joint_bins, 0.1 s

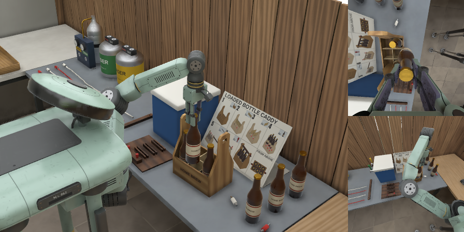R joints -60 115 61 91 61 116 42, 661 65 370, 0 0 -100, -100 -8 0, 28. Torso joints 618. Base. Camera -289 -997 1261, 53 66 -53, 78 -62 0

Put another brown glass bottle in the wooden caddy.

131 125 134 122 135 126 135 2 129 128 128 128
